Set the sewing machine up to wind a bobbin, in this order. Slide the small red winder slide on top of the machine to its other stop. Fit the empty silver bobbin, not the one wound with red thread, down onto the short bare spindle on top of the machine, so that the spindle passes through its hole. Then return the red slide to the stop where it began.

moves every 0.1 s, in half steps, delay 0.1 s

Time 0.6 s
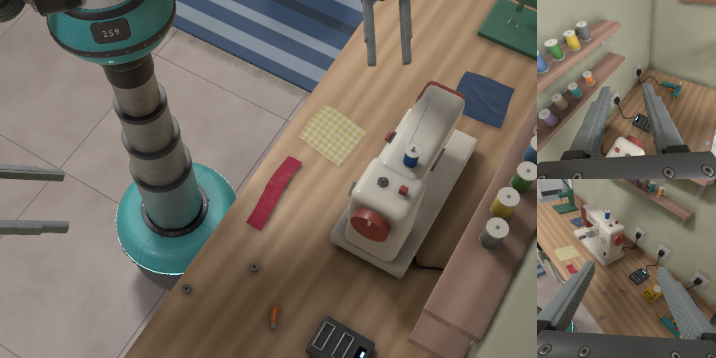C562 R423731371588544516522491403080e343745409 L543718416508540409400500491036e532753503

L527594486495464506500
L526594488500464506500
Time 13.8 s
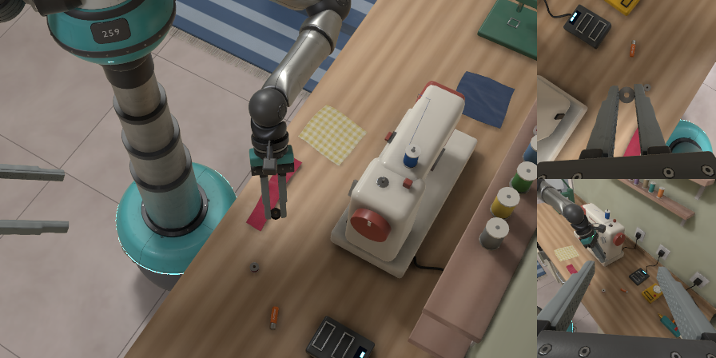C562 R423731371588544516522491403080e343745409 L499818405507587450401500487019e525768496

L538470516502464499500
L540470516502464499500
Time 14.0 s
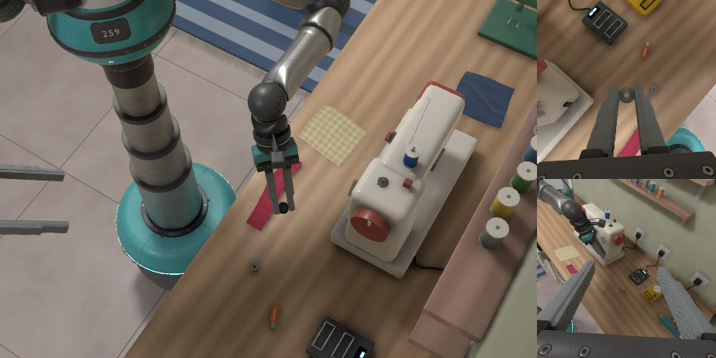C562 R423731371588544516522491403080e343745409 L503815407513586451404500473019e525767497

L540470516500464500500
L540470517500464500500
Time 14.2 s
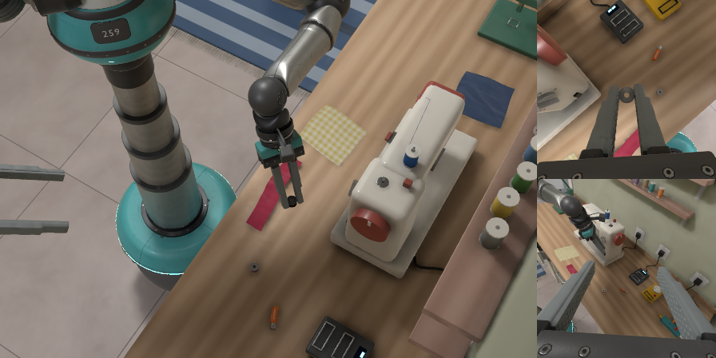C562 R423731371588544516522491403080e343745409 L509810409522587455410500457019e525767497

L543468519502464499500
L544466516500464500500
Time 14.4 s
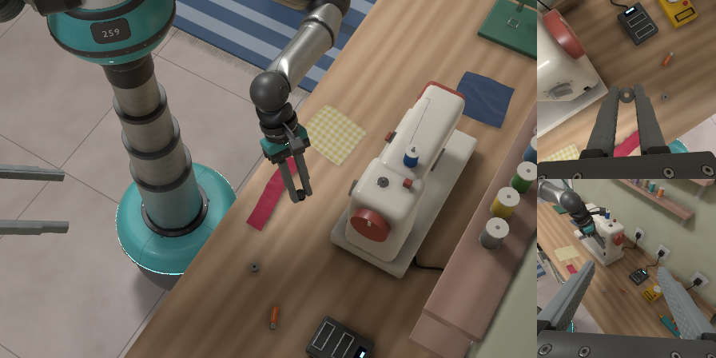C562 R423731371588544516522491403080e343745409 L512808411526587457415500448019e525767497

L547466518499464498500e518476491
L554464520502464499500e535452490
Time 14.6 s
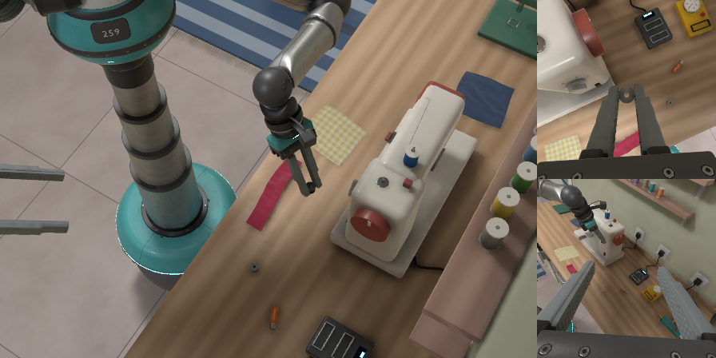C562 R423731371588544516522491403080e343745409 L518803413533587462425499434019e527765496

L564458519502464499500e543428492
L573458516500466500500e537426500
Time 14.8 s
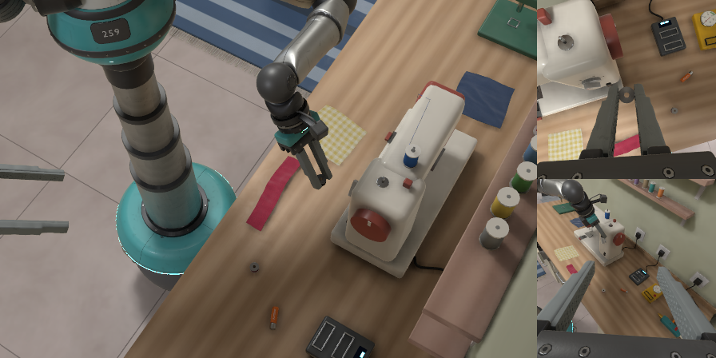C562 R423731371588544516522491403080e343745409 L525799415538587468435500424019e531758495

L577472507500478500500e524448510
L575492499500490500500
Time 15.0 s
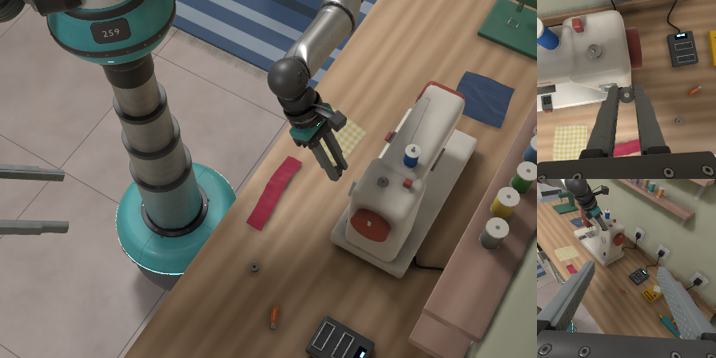C562 R423731371588544516522491403080e343745409 L531795416541586471443500418019e533753495

L558502500
L537504504
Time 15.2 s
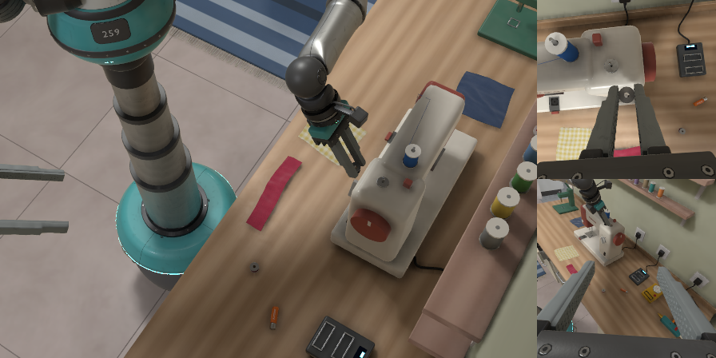C562 R423731371588544516522491403080e343745409 L541794416542587473447500415019e535750497

L518502503
hold
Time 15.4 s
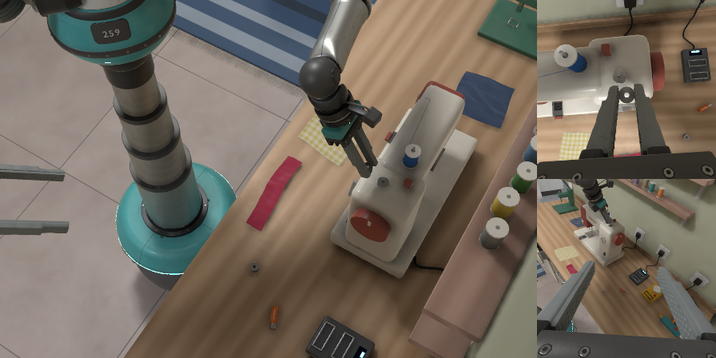C562 R423731371588544516522491403080e343745409 L544794417542587473447500415019e535749498

hold
hold
